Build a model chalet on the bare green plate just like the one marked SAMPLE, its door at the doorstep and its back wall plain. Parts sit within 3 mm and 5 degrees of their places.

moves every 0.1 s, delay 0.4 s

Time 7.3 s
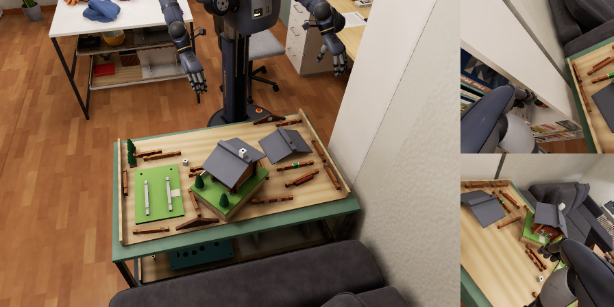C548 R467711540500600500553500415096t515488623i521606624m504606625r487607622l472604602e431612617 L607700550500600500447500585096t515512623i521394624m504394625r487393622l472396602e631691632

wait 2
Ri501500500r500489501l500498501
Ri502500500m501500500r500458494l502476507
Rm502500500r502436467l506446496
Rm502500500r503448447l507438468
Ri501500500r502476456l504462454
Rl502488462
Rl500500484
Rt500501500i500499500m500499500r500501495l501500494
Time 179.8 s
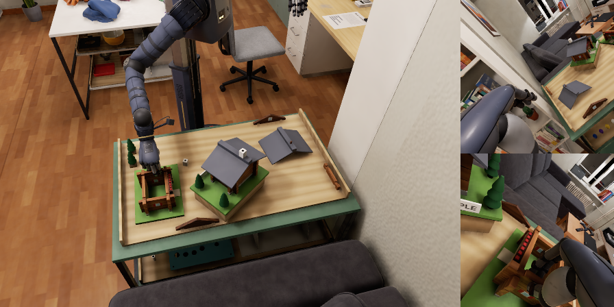C548 R428759458503600495520494402007t515533624i523555626m506556625r490543556l478542551e398704560 L577673625502597474493526596096t515512623i521394624m504394625r487393622l472396602e560676726

R499499502t500498500i500501500m500501500
R500498501t500497500i500503500m500503500
Rt500497500i500504500m500504500
R500498500t500501500i500500499m500500499
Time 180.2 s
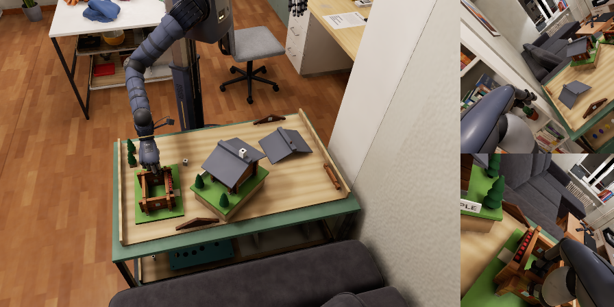C548 R428758459503600495520494402008t515533624i523555626m506556626r490543556l478542551e398704561 L577673625502597474493526596096t515512623i521394624m504394625r487393622l472396602e560676726

R500494500t500496500i500507500m500507500r500499502l500499502
R502489500t500498500r500497504l500499503
R508486502m500506500r500498506l500498503
R518484505r500499504l501498505
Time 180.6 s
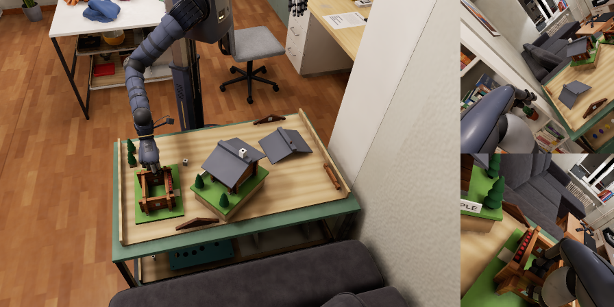C548 R428758459503600495520494402015t515530624i524559626m506559626r490543556l478542551e398703561 L577673625502597474493526596096t515512623i521394624m504394625r487393622l472396602e560676726

R531482511500501499500l501499503
R542482518r500500502l500500503
R548485525500502498500r500500502l500500502
R549489530500503496500r500500502
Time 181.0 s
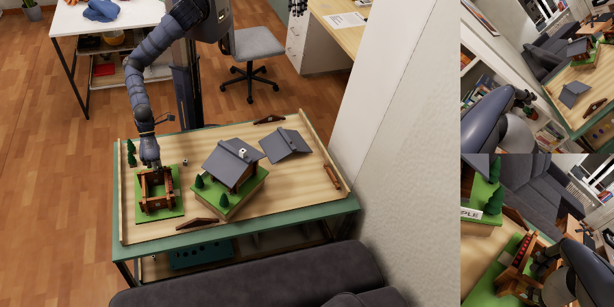C548 R430753460503600495520494402022t514528624i523565626m506565625r490540561l478540554e397703561 L576673625502597474493526596096t515512623i521394624m504394625r487393622l472396602e560676726

R543493529500502496500r500500502e515514513
R535497524500501497500r500500502l501500501e504504506
R525500517500501498500e501501503
R517501511
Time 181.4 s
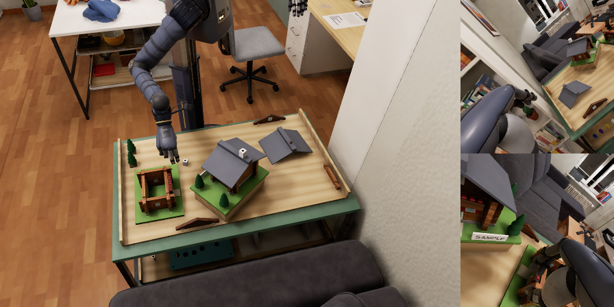C548 R446747467504600494518494402023t515528624i523565626m506565625r490540563l478540557e402708564 L577673625502597474493526596096t515512623i521394624m504394625r487393622l472396602e560676726

R508501506l500500501
R503500502
hold
hold
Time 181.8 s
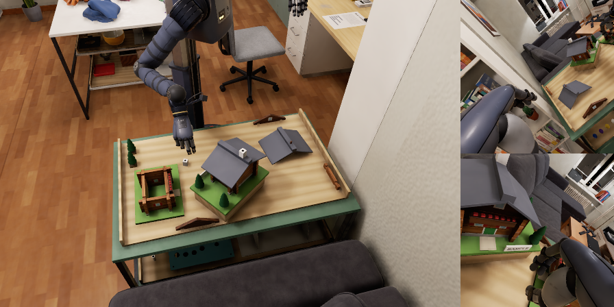C548 R462745477509599493515492401023t515528624i523565626m506565625r490540565l479540559e406711568 L577673625502597474493526596096t515512623i521394624m504394625r487393622l472396602e560676726

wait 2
R500502500 L500501500
R500507500e499506500 L500506500e500507500
R500514500e499514500 L500514500e500515500
R500520500e500520501 L500521500e499520500
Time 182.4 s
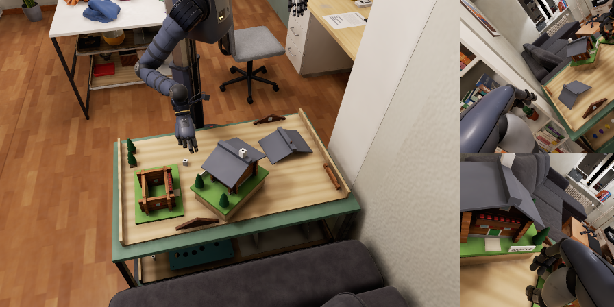C548 R464745478509599494515492401023t515528624i523565626m506565625r490541566l478539560e407712568 L577673625502597474493526596096t515512623i521394624m504394625r487393622l472396602e560676726

R500525500e501521502 L500525500e497522502
R500524500e501521502 L500524500e498521501
R500520500e500520501 L500521500e500520501
R500519500e499520500 L500519500e500519500
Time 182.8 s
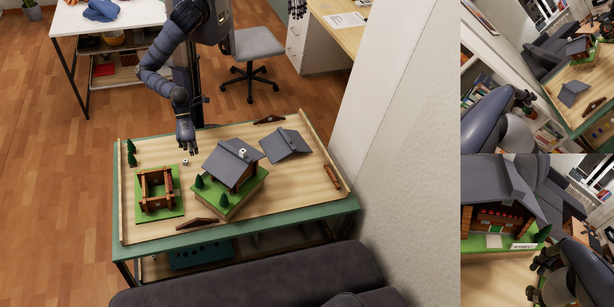C548 R464749478509599494515492401023t515528624i523565626m506565625r490541566l478539560e407715568 L577678625502596474493526596096t515512623i521394624m504394625r487393622l472396602e560679726

R500519500e499520500 L500519500e501520500
R500520500e500521500 L500520500e500521500
R500521500e500521500 L500521500e500521500
R500520500e500521500 L500520500e500521500
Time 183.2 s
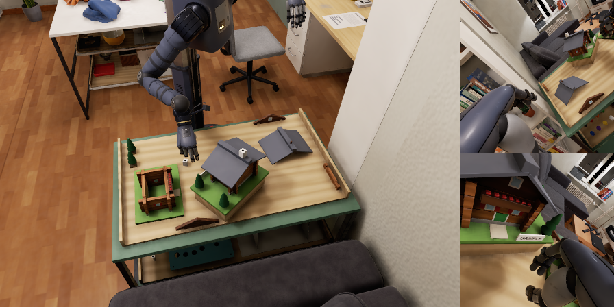C548 R464758478509599494515492401023t515528624i523565626m506565625r490541566l478539560e407724569 L577687625502597474493526596096t515512623i521394624m504394625r487393622l472396602e559688726

R500520500e500520500 L500519500e500520500
R500518500e499519500 L500518500e501519500
R500514500e498519498 L500514500e503518498
R500506500e498512498 L500507500e503511498
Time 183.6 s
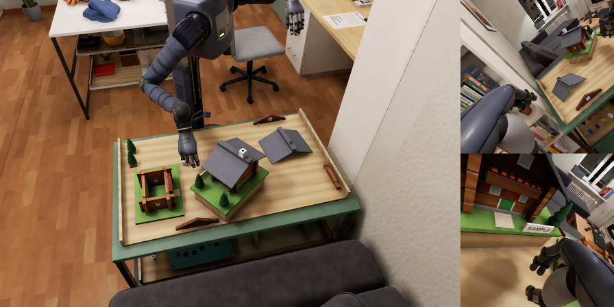C548 R464768478509599494515492401023t515528624i523565626m506565625r490541566l478539560e407733569 L577697625502596474493526596096t515512623i521394624m504394625r487393622l472396602e559697726

Re499504499
hold
hold
R500501500
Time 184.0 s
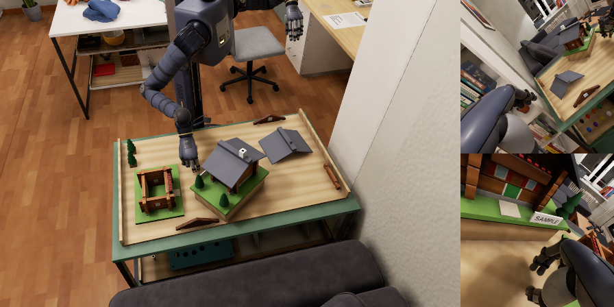C548 R464775478509599494515492401023t515528624i523565626m506565625r490541566l478539560e407741569 L577704625502596474493526596096t515512623i521394624m504394625r487393622l472396602e560705726

R500500500
R501492498
R503480495
R506466491
R508455489
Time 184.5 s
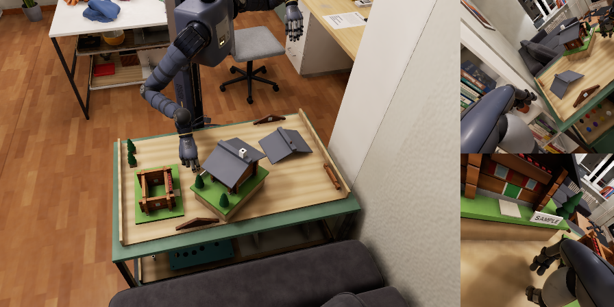C548 R464775478509599494515492401023t515528624i523565626m506565625r490541566l478539560e407742568 L577704625502596474493526596096t515512623i521394624m504394625r487393622l472396602e560706726

R510446488 L500500500
R512441488
R514439489500500499500e505485442
R517439490e509480438
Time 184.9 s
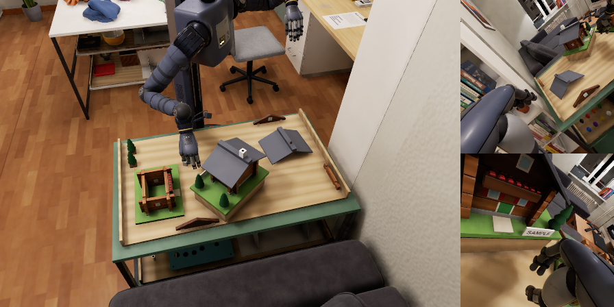C548 R466764476509599494515492401023t515528624i523565626m506565625r490541566l478539560e406742563 L577704625502596474493526596096t515512623i521394624m504394625r487393622l472396602e560706726

R524444493501501498500e516478438
R531449496501501497500e518470440 L500500500
R539462500502501496500e513462446
R546477503504502494500e515464454
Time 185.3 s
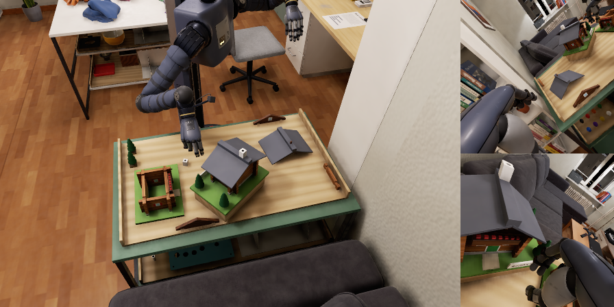C548 R470742471510599493515492401023t515528624i523565626m506566625r490541566l478539560e407738541 L577704625502596474493526596096t515512623i521394624m504394625r487393622l472396602e560706726

R553492506505502493500
R559502508504502492500
R560511510504502492500
R558516511504502493500e526474473
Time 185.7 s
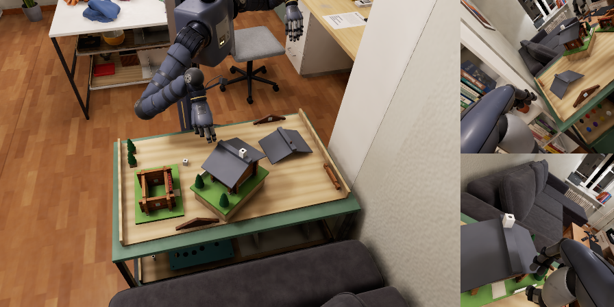C548 R486720470515599495513493401023t515528624i523565626m506566625r490541566l478539560e413725515 L577704625502596474493526596096t515512623i521394624m504394625r487393622l472396602e560706726

R552516510502501494500e525476477
R544514508501501495500
R538513507501501495500e528498489
R541514507500502496500e542527497
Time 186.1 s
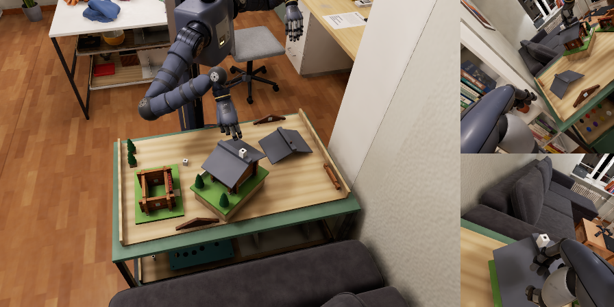C548 R511721473525597501509499400023t515528624i523565626m506566625r490541566l478539560e423712500 L577704625502597474493526596096t515512623i521394624m504394625r487393622l472396602e560706726

R551517510499502497500e557542503
R559517511498502497500
R562515512496502498500
R563512512495503499500
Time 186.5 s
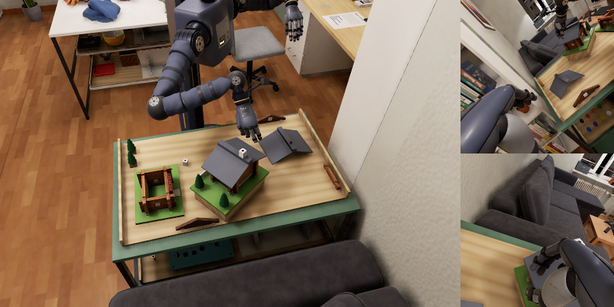C548 R529727476530595501506500400023t515528624i523565626m506566625r490541566l478539560e434704491 L577704625502597474493526596096t515512623i521394624m504394625r487393622l472396602e560706726

R563510512495503499500
R562511510495503499500
R562514508495503500500
R560520506495503499500e551499523
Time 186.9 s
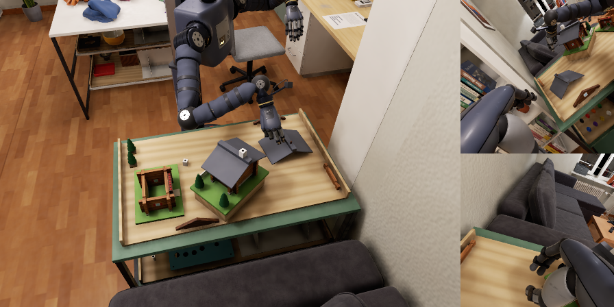C548 R551734480533595498503497400023t515528624i523565626m506566625r490541566l478539560e461720494 L577704625502597474493526596096t515512623i521394624m504394625r487393622l472396602e560706726

R556529504496502498500
R548538501497501498500
R537547499499501498500
R526549497
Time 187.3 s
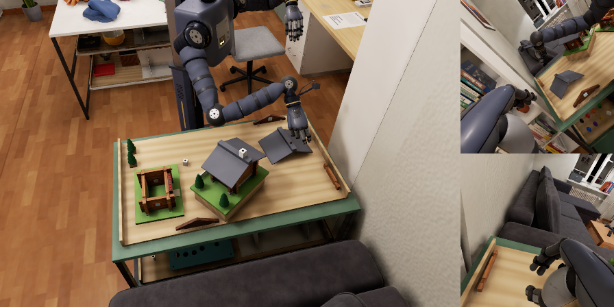C548 R582739484532594489498489401023t515528624i523565626m506566625r490541566l478539560e488725503 L577704625502597474493526596096t515512623i521394624m504394625r487393622l472396602e560706726

R517545496
R510537497
R505527498
R501518498
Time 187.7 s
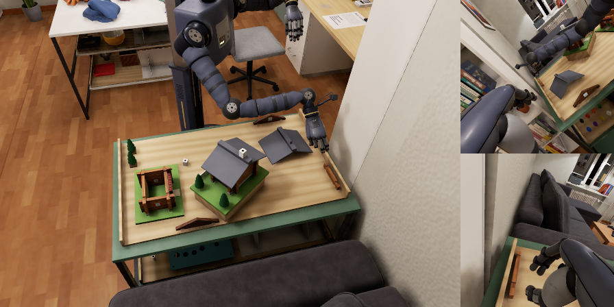C548 R600753484533593485496486401023t515528624i523565626m506566625r490541566l478539560e504725513 L577704625502597474493526596096t515512623i521394624m504394625r487393622l472396602e560706726

hold
hold
R500500500
hold
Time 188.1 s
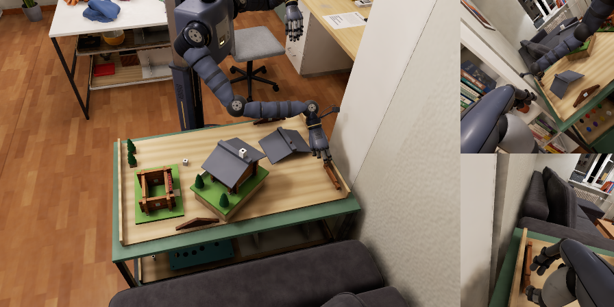C548 R606768483534593485495486401023t515528624i523565626m506566625r490541566l478539560e509727520 L577704625502597474493526596096t515512623i521394624m504394625r487393622l472396602e560706726

hold
R500504500499501500500
R500508500
R500511500
R500512500e501499501
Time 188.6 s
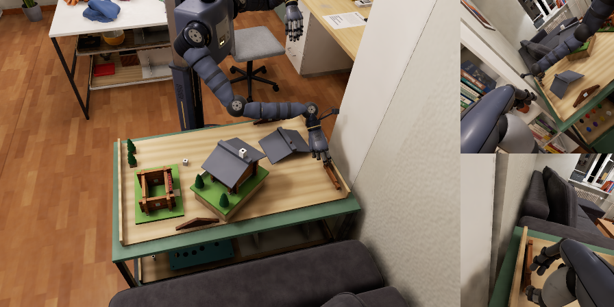C548 R606770482534593485495486401023t515528624i523565626m506566625r490541566l478539560e509727520 L577704625502597474493526596096t515512623i521394624m504394625r487393622l472396602e560706726

R500512500
R499510499
R499508500
R500506500t500504500i500494499m500496500
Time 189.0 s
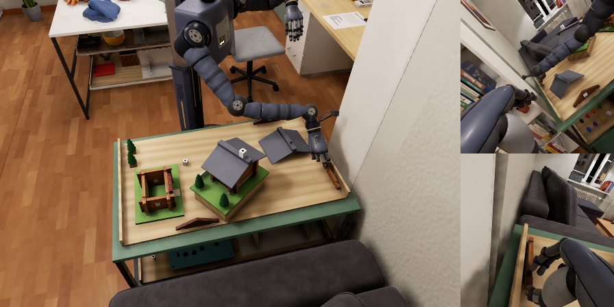C548 R606774482534593484494485401023t515528624i523565626m506566625r490541566l478539560e510728522 L577704625502597474493526596096t515512623i521394624m504394625r487393622l472396602e560706726

R500503499i500494500m500495500
R500503497t500504500m500495500
Rt500504500i500495499m500496500
R500503500t500504500m500497500
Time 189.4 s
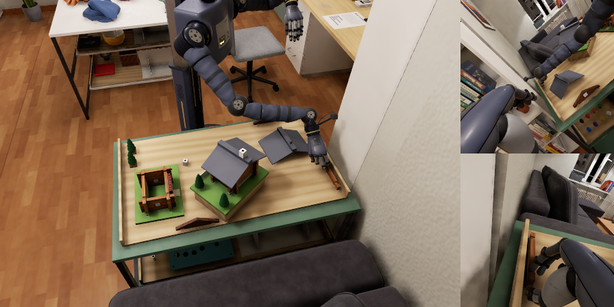C548 R606778482534593484494485401023t515528624i523565626m506565625r490541566l478539560e510728522 L577704625502596474493526596096t515512623i521394624m504394625r487393622l472396602e560706726

R497503502500497501500t500501500m500499500
R493503503500495501500t501504499i499496499m500499499r500500499l500500499
R490503504501493500500t501505498i498494499m500498499r500500497l501500497
R487503506501492500500t501506498i498493499m500497499
